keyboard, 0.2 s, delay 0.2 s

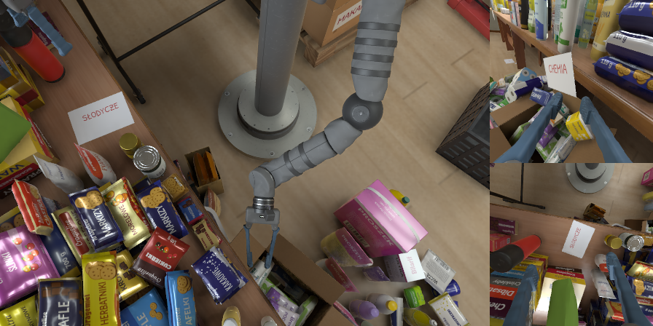R -464 705 535, 0 100 0, 82 0 -57, 124. L 47 1104 39, -7 31 -95, -100 0 8, 33. Camera 1824, 0 95 30, 100 -1 0

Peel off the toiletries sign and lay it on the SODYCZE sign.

L> a4 f6 s16
